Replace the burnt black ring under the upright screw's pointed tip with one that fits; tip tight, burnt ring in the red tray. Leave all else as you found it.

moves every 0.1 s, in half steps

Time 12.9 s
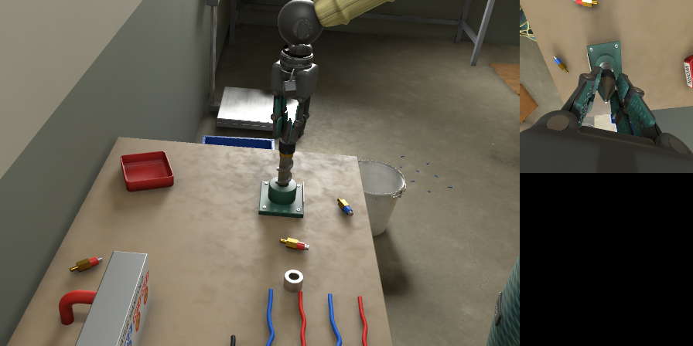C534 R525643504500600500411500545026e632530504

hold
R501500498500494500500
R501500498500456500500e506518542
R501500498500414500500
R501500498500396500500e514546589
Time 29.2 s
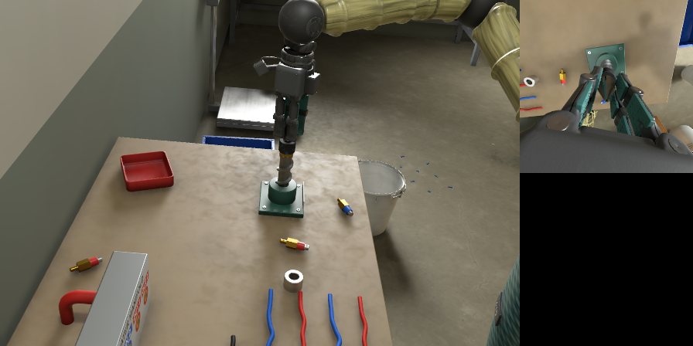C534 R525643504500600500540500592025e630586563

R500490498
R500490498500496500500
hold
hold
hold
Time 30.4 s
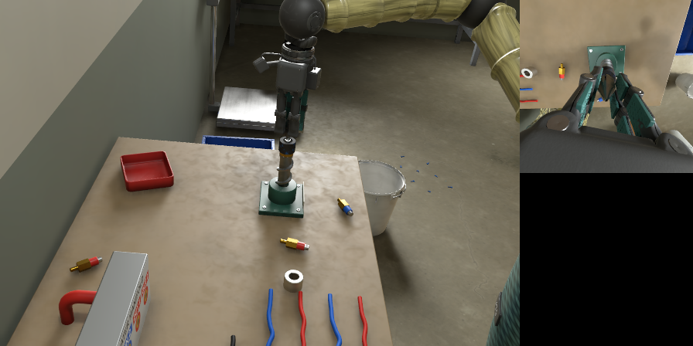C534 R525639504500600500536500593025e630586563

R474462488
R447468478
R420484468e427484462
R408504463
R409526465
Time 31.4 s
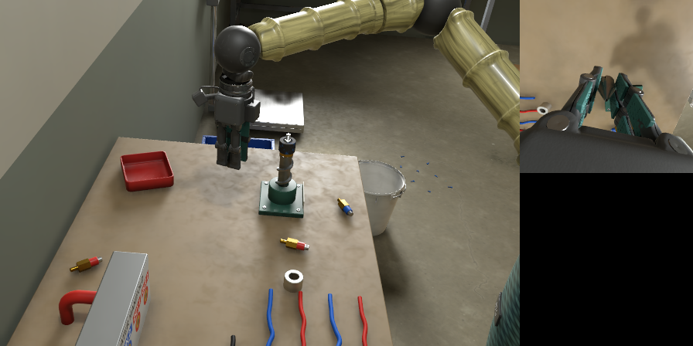C534 R496658493500600500536500593025e601588550

R500604500e487540516
R502602500e486540512
R502592500e488536509
R500572500e489530507
R501548498
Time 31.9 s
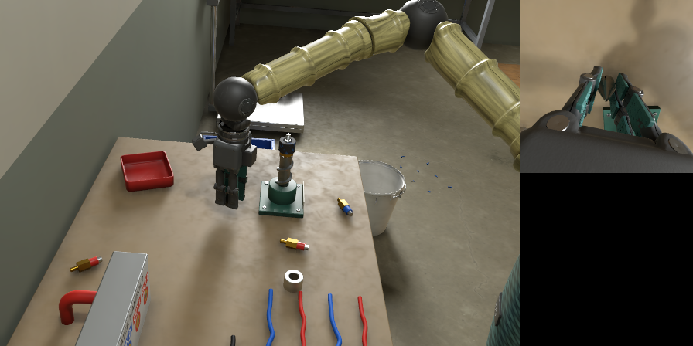C534 R496682493500600500536500593025e597598553

R500526498
R500512498
R502506500
hold
hold
hold
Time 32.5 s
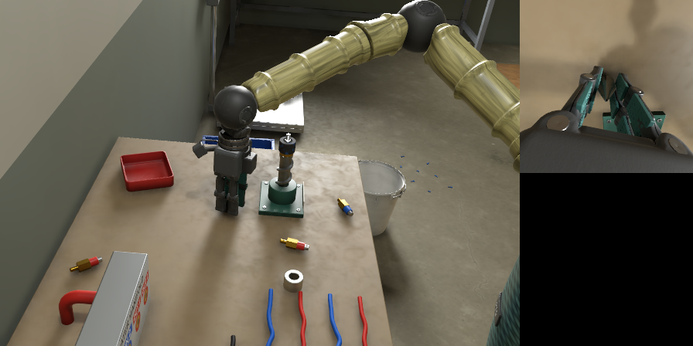C534 R496685493500600500536500593025e596599553

hold
R500502498
R500504498
R500498500
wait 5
R500500498500500500519
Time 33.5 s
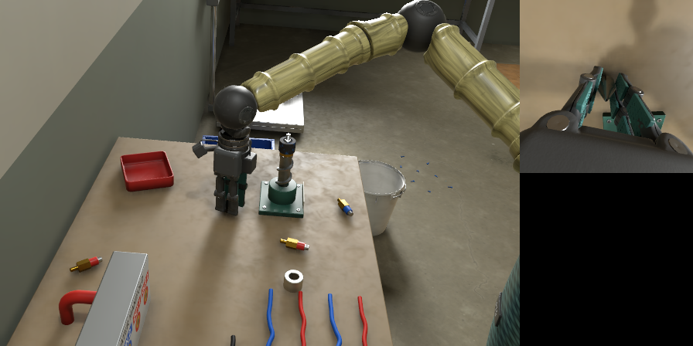C534 R496685493500600500536500593025e596599553

hold
hold
hold
R500498500
R500476500
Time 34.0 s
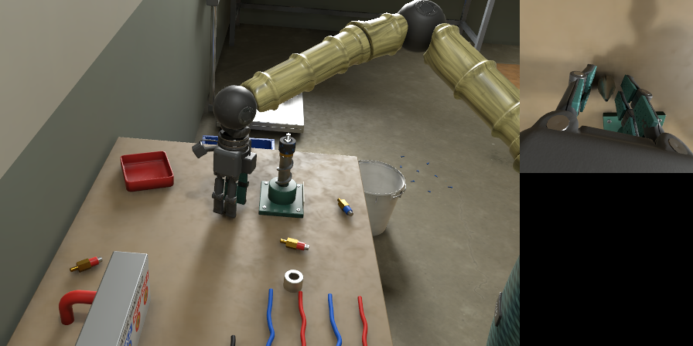C534 R496684493500600500536500593044e596599553

R500446500
R501416498e516470496
R500398498e517466494
R500394500e518460489
R500392500e516460488
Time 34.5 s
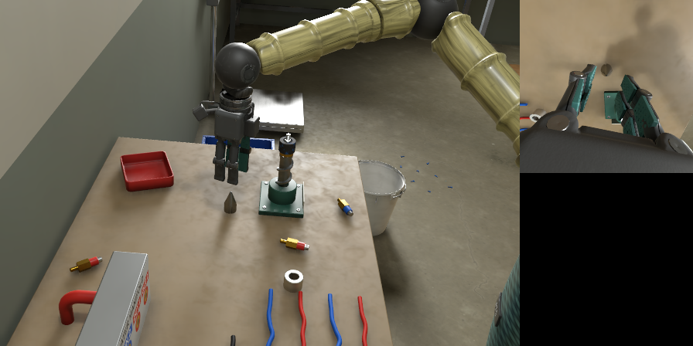C534 R496660493500600500536500593044e600591551

R508392500
R517396504
R541414517
R569436528500500500510e567486529
R589466536e583504543
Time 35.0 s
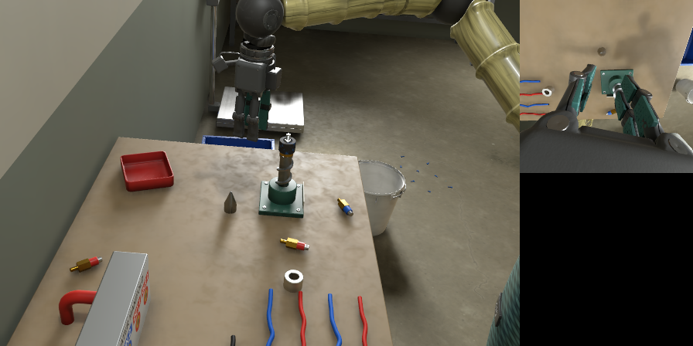C534 R507637497499600500536500593048e611582552

R596492538e588514548
R587520534
R568546526500500498496
R541558517
R516558506
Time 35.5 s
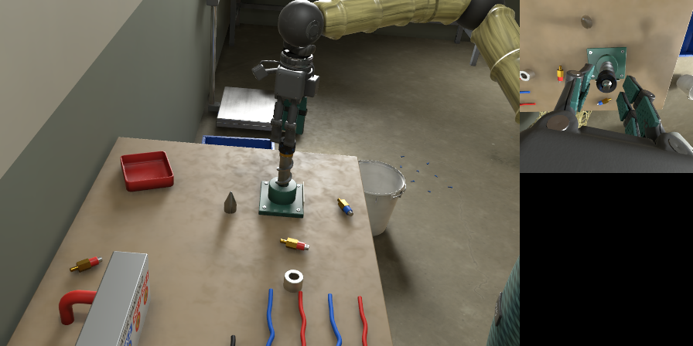C534 R524646504499600499536501593050e629587563

R502542500
R499520496
hold
hold
R500500500500500500460
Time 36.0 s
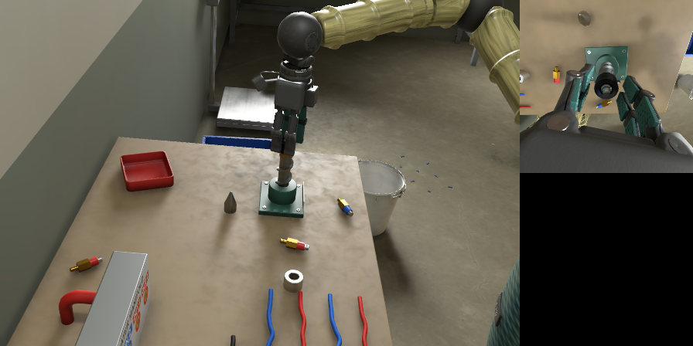C534 R525650504500600499536501593050e629589564

R500500500500500500460
R500500500500500500460
R500500498500500500490
R500500498500500500490
R500500498500500500490
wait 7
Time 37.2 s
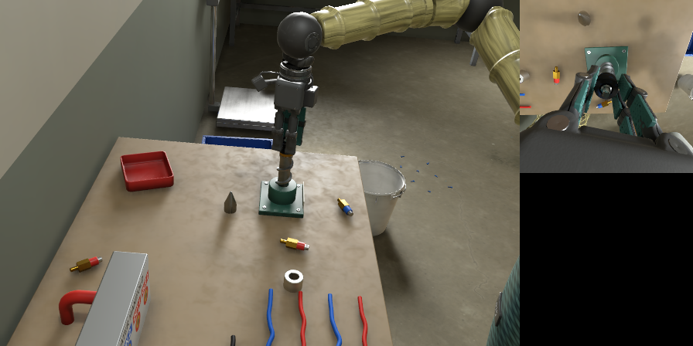C534 R525650504500600500536501593033e629589564

R500502500
hold
hold
R500484500
R500466500e501494498
R500446498e500488494
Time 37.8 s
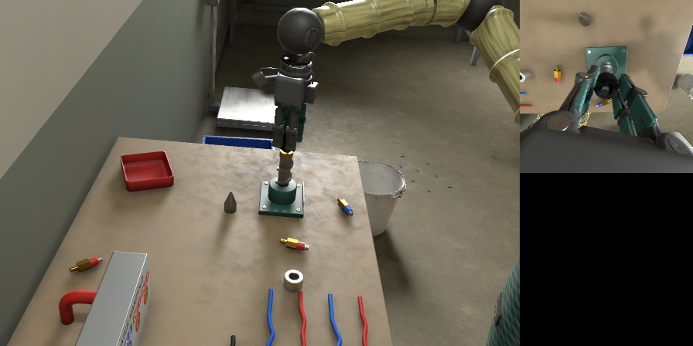C534 R525647505500600499536501593033e630588564

R494436500e500480490
R468438504e481476480
R441452511e458478473
R416478517e439488470
R402500520e427498471
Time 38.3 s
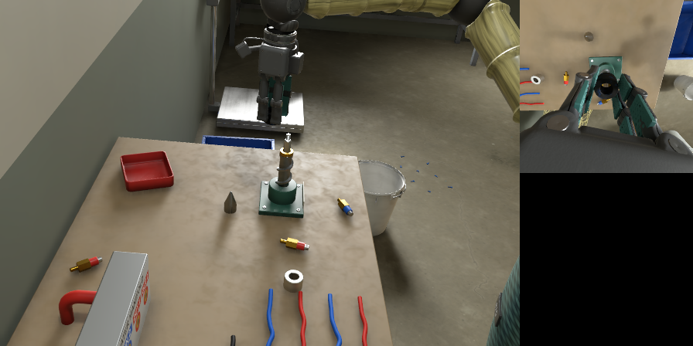C534 R513634507500600499536501593033e622583558

R398514521e424504469
R400520521e424510467
R402528520e424516467
R402532520e424520467
R402538520e423522463
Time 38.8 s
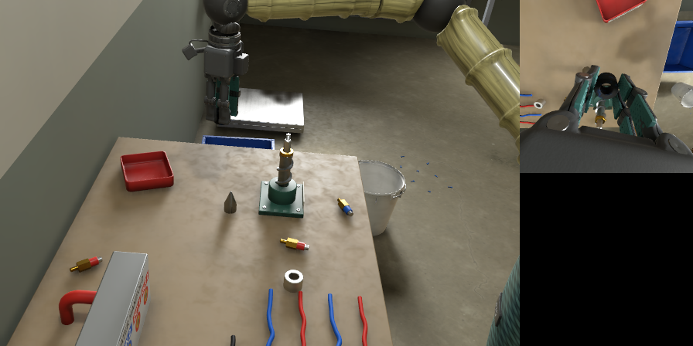C534 R486640513501600499536501593033e600586549

R404540520e424528461
R404540520e424532459
R406540519e423534455
R406544519e422538451
R408548519e423544447
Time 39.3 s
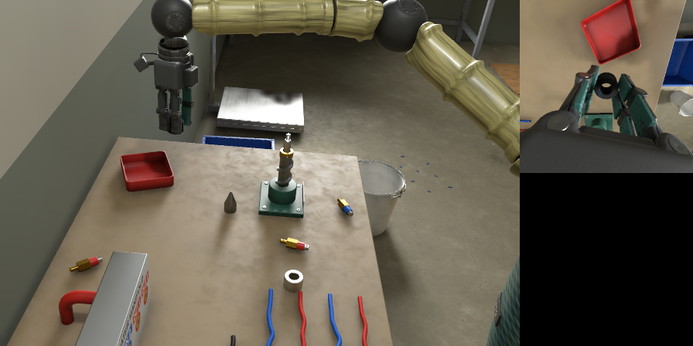C534 R460651518501600499536501593033e579596537

R416556519e428550450
R430566515
R455566509
R479556505
R494530501
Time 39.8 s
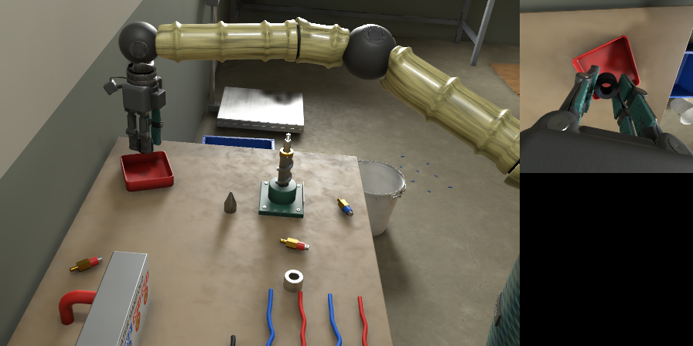C534 R445667522500600499536501593033e565607527

hold
hold
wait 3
R500498500
hold
R500498500
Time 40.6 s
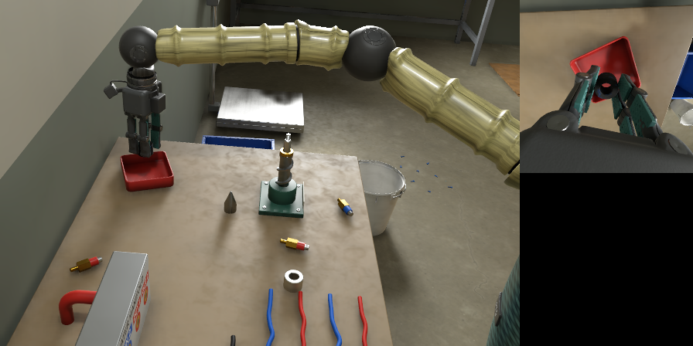C534 R444668522500600499536501593033e565608527

hold
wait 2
R502524500
R502550500
R500564500e497532511
R500556498e499530511
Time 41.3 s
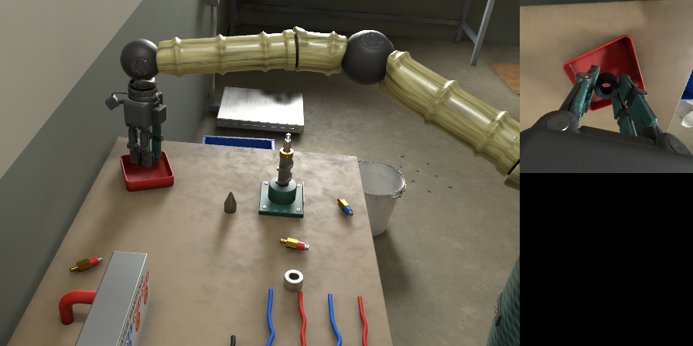C534 R445677522500600499536500593033e564611529

R501540498
R501522498
R500510498
R500506498
hold
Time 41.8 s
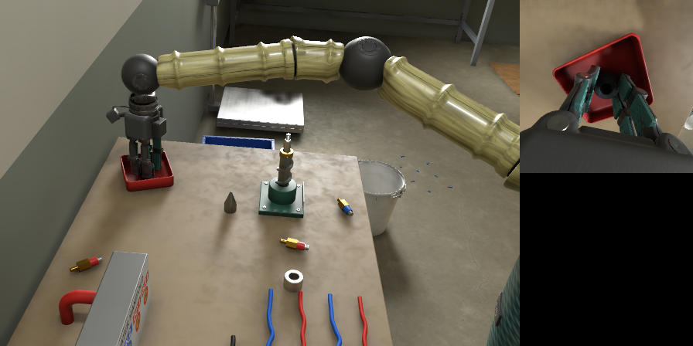C534 R445683522500600500536500593033e564614530

hold
R500498500
hold
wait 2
R500500498500500500513
hold
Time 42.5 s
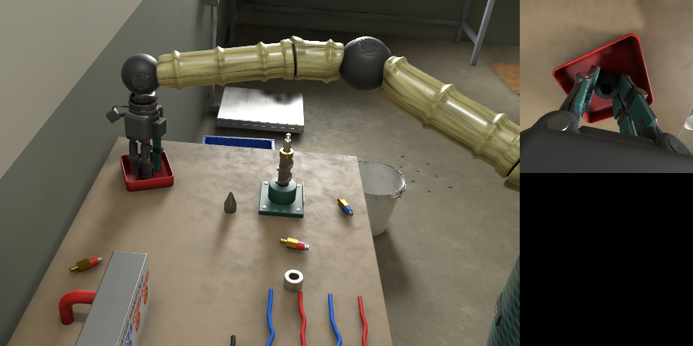C534 R444683522500600499536501593037e564614530

hold
hold
R502490500
R502472500
R505450495
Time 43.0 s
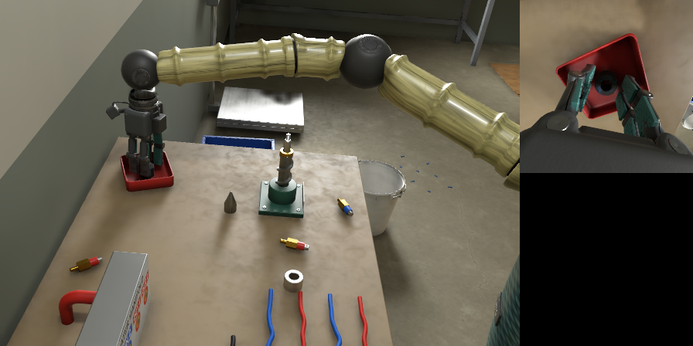C534 R445679522500600499536501593046e564613529

R516432482
R535432465500500500516e529454516
R554450445e542456529
R566472432e547460534
R572486426e545464532
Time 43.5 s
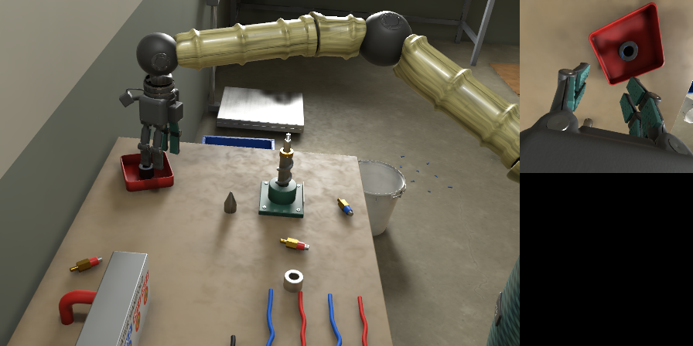C534 R457667509499600500536500593062e573601534

R574494424e542470529
R574496424e539472523
R574496424e535472518
R574496424e530474513
R573496422e527476510
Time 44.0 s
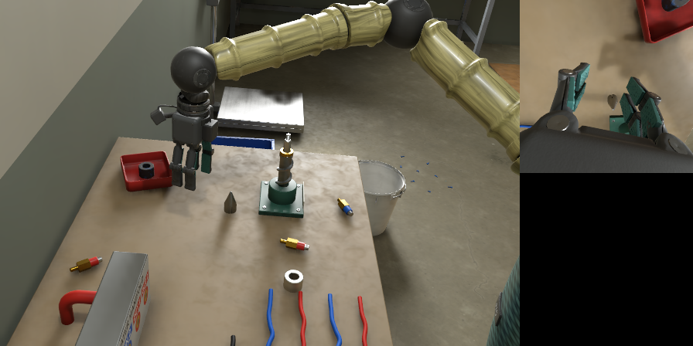C534 R477665488499600500536500593062e584593540

R574496424e525478508
R574496424e522478505
R574496424e519476501
R574496424e516476498
R572496424e511478495
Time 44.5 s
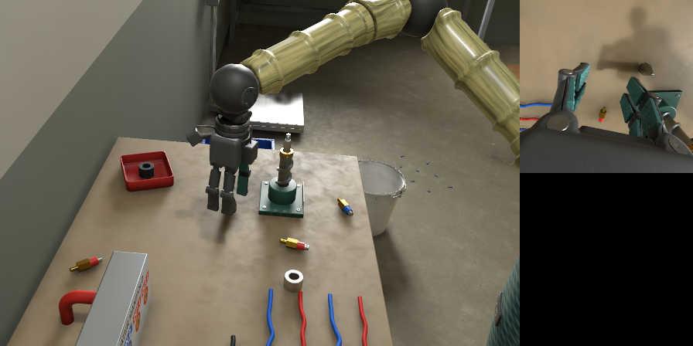C534 R497664468499600500536500593062e590586541

R572496424e509478494
R572496424e508476490
R574496424e505476486
R574496424e502476483
R572500424e499476480
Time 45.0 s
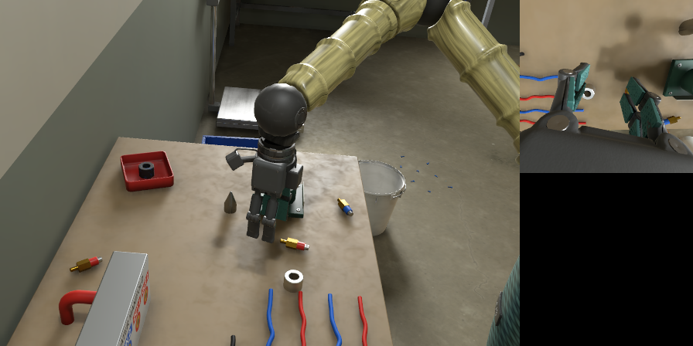C534 R516663448499600500536500593062e592579538

R572508424e494478477
R562520433e488486478
R541532457e484498483
R523536476e484506492
hold
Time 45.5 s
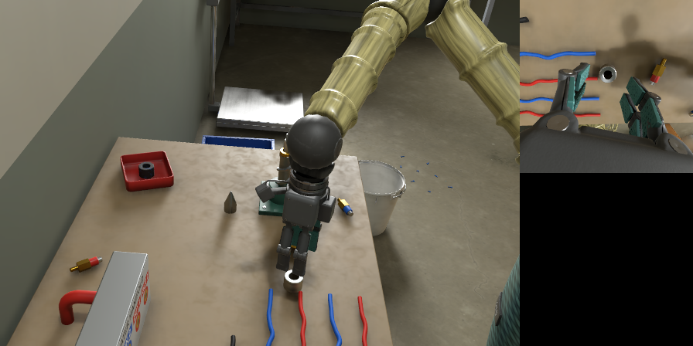C534 R528669436499600500536500593062e589576533

R501506498
hold
hold
hold
R498518500
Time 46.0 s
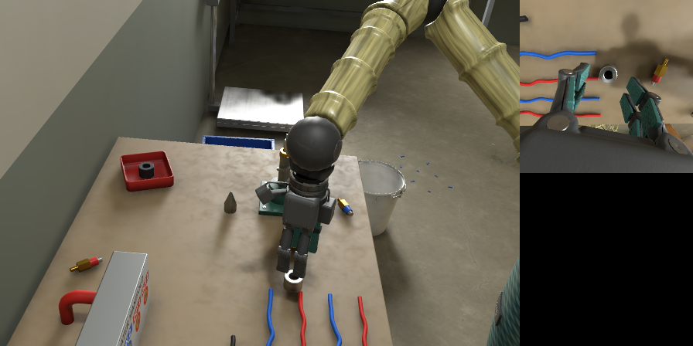C534 R528670435499600499536501593062e589576533

R498538500
R497552503
R499552502500500500488e482524500
R500542500e484522500
R500530498e487514499
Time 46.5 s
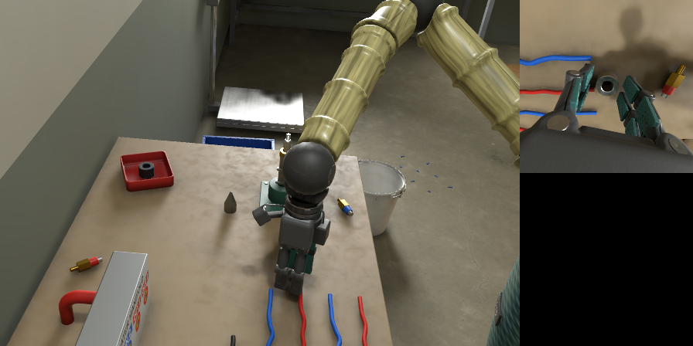C534 R528682436500600499536501593050e585581533

R500516498e493506498
R500508500e498504499
hold
R500500500500500500460
R500498500500500500460
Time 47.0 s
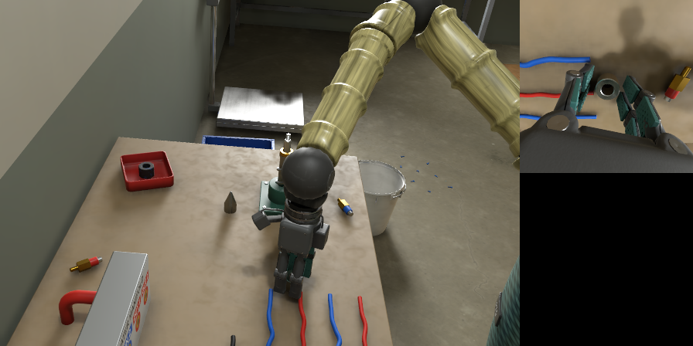C534 R528684436500600499536501593046e584582533

R500500500500500500460
R500500500500500500463
hold
hold
R500480500
R500460502
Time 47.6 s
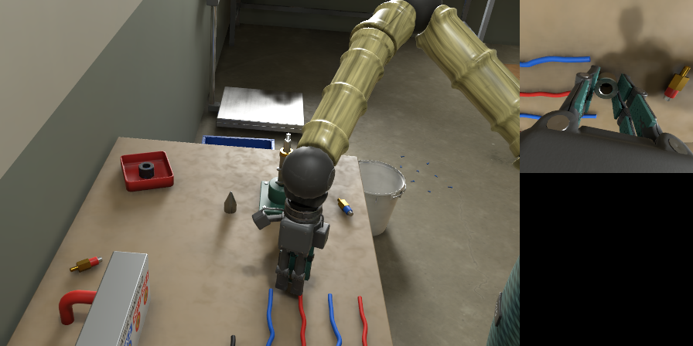C534 R528683436500600499536501593032e585581533

R501442520e533482518
R498434542e545488532
R496434565e558492543
R497440579e563496546
R496444585e565502548
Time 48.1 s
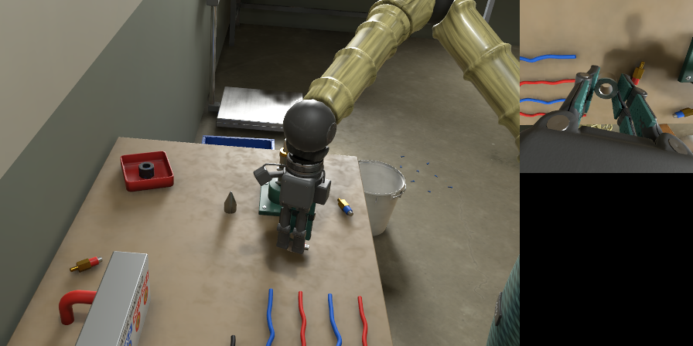C534 R527667449500600499536501593032e598578542

R495446588e562504544
R495448588e562506540
R496448585e558506535
R495448588e555506532
R495448588e553506530
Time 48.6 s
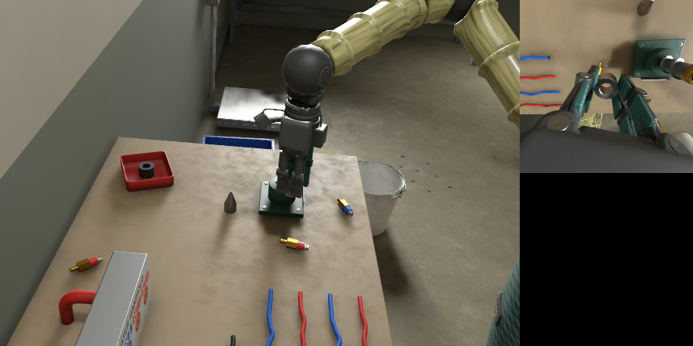C534 R526652473500600499536501593032e615580553

R495448588e550508527
R494448586e545508524
R495448588e542508520
R494456586e537508518
R495474573e529510516
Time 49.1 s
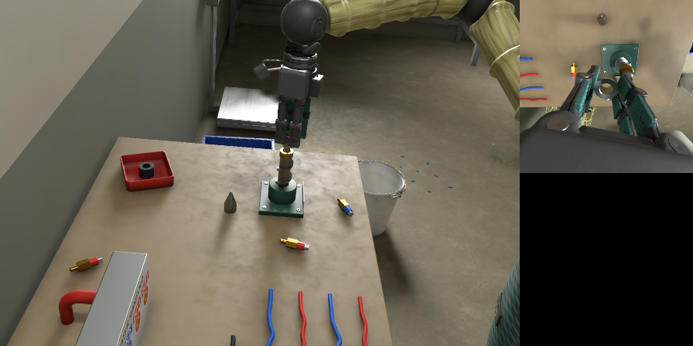C534 R525639497500600498536501593032e627583560

R497494556e520512514
R497510530
R498518509
R500514498
R500508498
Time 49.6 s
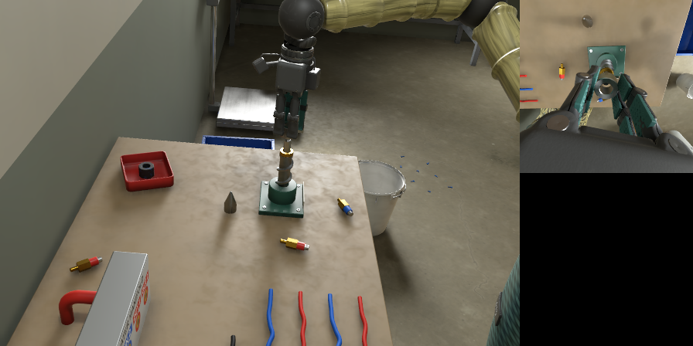C534 R525641504500600499536501593032e630586562

hold
hold
hold
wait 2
R500502498
R501506498
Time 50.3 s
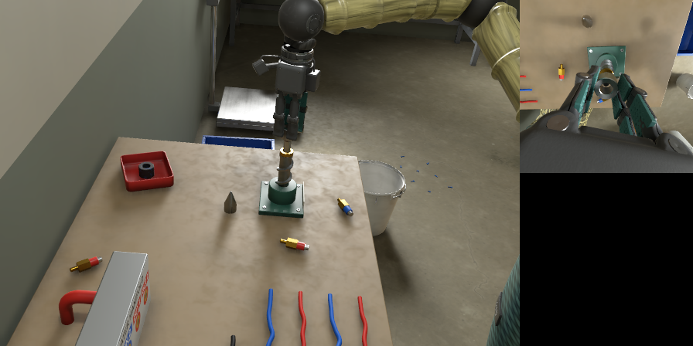C534 R524642504500600499536501593032e630586563

R501510498
R500510498
R500510498
R500510498
R500510500
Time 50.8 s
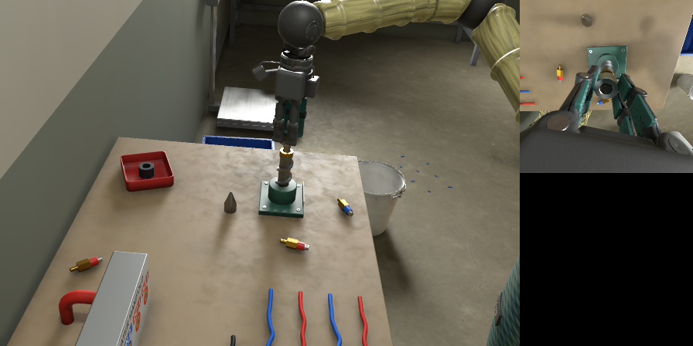C534 R525645504500600499536501593032e630587563

R500510500
R500510498
R501508498
R501508498
R500510500
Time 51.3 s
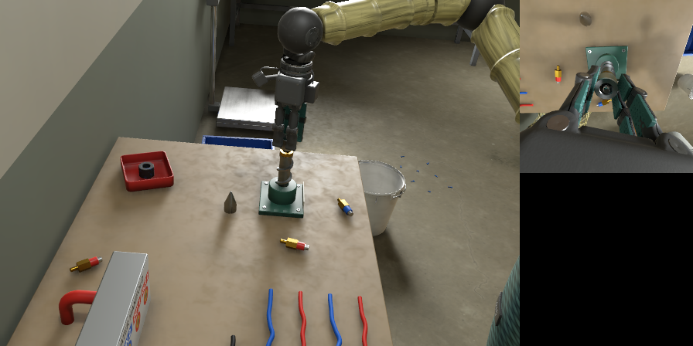C534 R525648504500600499536501593032e630587563

R500510500
R500510498
R500510498
R500510498
R500508500
R500498500
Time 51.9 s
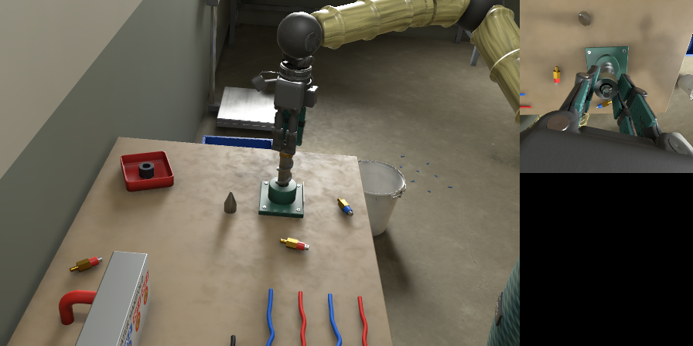C534 R525650504500600499536501593032e629588564

hold
hold
hold
hold
hold
R501500498500500500515
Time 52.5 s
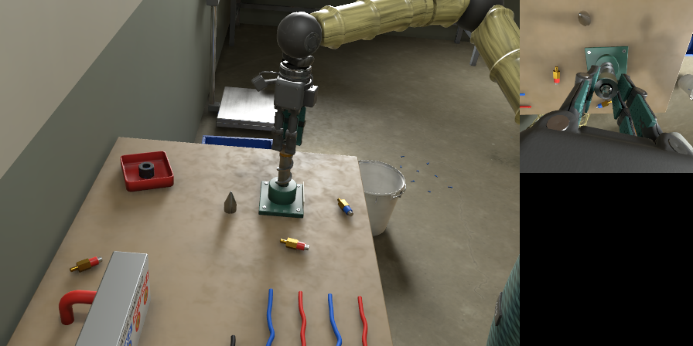C534 R525650504500600499536501593032e629588564

hold
hold
hold
R500486500
R500464500
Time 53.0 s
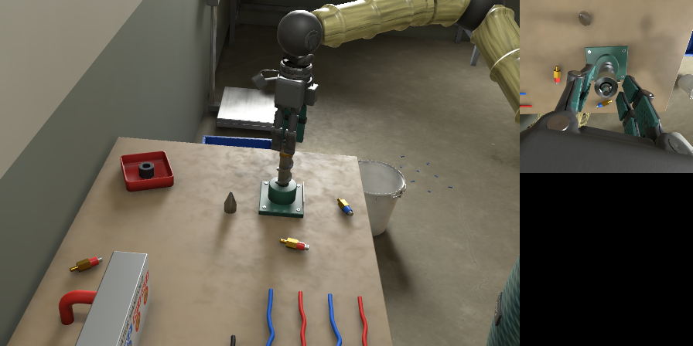C534 R525648504500600499536501593048e630588563

R486446493
R463438482
R436450475502500500508e444472464
R417472465e422480458
R408504463
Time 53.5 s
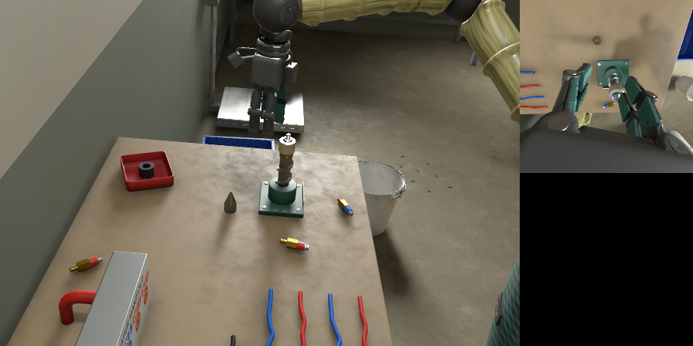C534 R510637498500600500536500593056e619581556

R408530463
R426556469
R452582481e450530490
R475598492e468542506
R491606498e481542513
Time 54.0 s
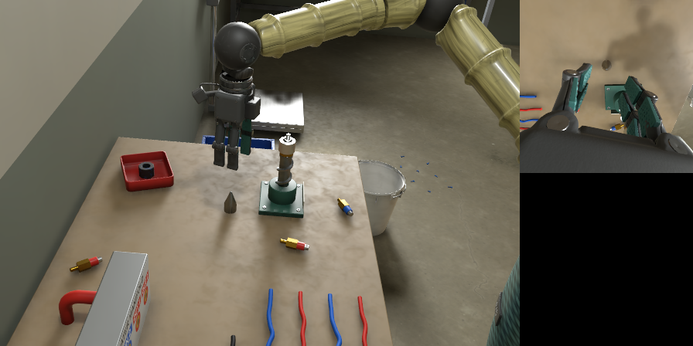C534 R496656493501600500536500593056e601585549

R500596500e489536513
R502574500e493528512
R502548500
R500520500
hold
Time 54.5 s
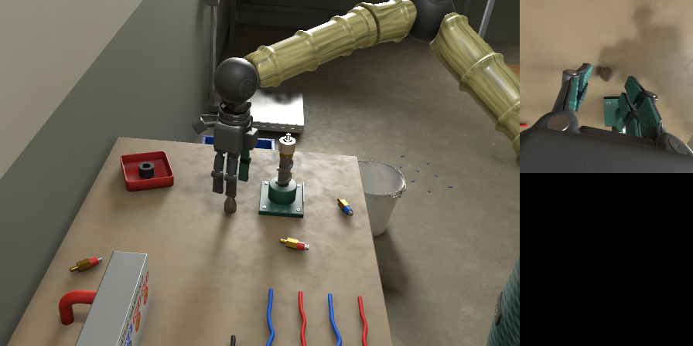C534 R496670493500600500536500593056e599592551

hold
hold
R500520498
R500540498
R500552500
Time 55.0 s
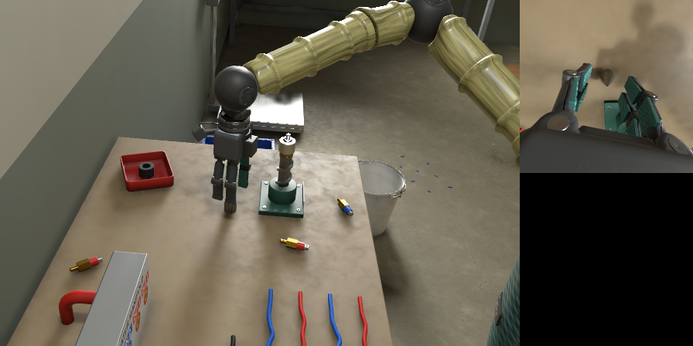C534 R496676493500600500536500593056e598593551

R500552500500500500486
R502542500e493522506
R502528500
R500516500
R500506498
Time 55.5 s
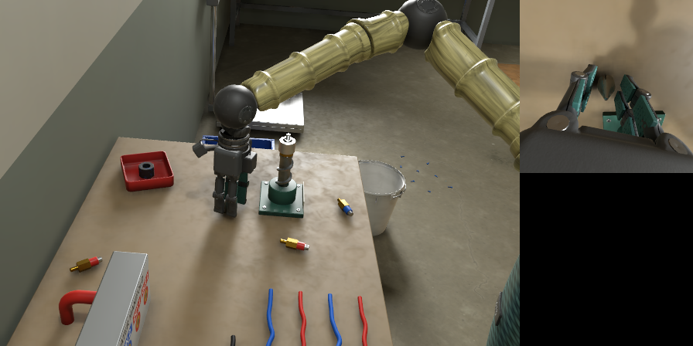C534 R496685493500600500536500593042e596597552

R500502498
hold
R500500500500500500460
R500498500500500500460
R500498498500500500460
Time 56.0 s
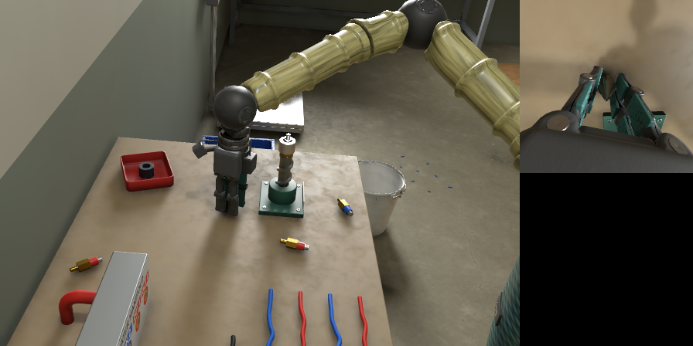C534 R496685493500600500536500593025e596597552

hold
hold
hold
R500466500
R500430500e516474498
R501402498e519466495
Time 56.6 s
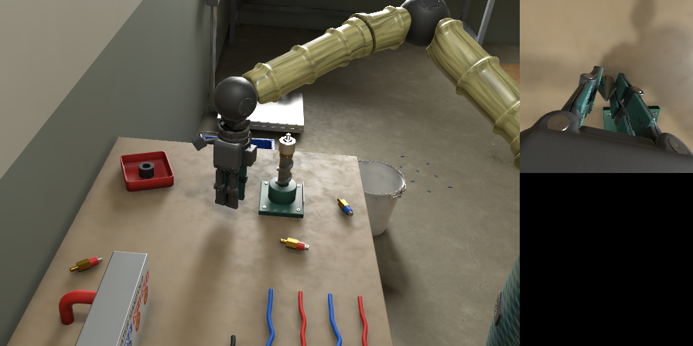C534 R496678493500600500536500593025e598594552

R502394500e518462491
R500388500e517458487
R502390500e517458487
R511390501e522460490
R522396507e532462496
